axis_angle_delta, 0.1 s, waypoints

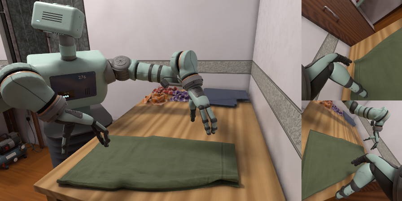R 585 -48 902, 0 0 -100, 7 100 0, 81, tips 13 -10 103, 18 85 105, 3 90 105. L 651 280 902, 4 10 -99, -98 18 -2, 81, tips 13 8 104, 18 -87 105, 3 -87 105. Base. Camera 1046 -102 1160, -84 45 -31, 49 87 -4

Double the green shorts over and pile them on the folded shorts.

right position: 0.8 0.8 0.0; rotation: 0.00 -0.01 -1.00 4.5; gripper: 8.0; thumb: 0.0 -0.1 0.0; index: 0.0 0.4 -0.2; middle: 0.0 0.0 0.0
left position: -1.3 -0.3 0.0; rotation: -0.15 0.11 0.98 4.8; thumb: 0.0 0.0 0.0; index: 0.0 0.0 0.0; middle: 0.0 0.0 0.0
